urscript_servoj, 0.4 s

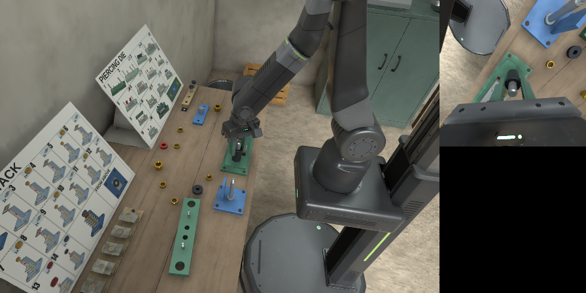R joints -4 31 119 1 30 55, 377 -39 78, 0 1 -100, 79 61 0, 31. Torso joints 465. Base. Camera 381 665 775, 6 -71 -70, -99 -14 6
servoj([-0.0748, 0.5405, 2.0802, 0.0201, 0.5221, 0.9662])
rq_move(184)
set_torso([0.465])
set_base([0.000, 0.000, 0.0000])

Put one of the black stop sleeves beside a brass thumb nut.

servoj([-0.0755, 0.5789, 2.0861, 0.0208, 0.4758, 0.9658])
rq_move(149)
set_base([0.000, 0.000, -0.0005])
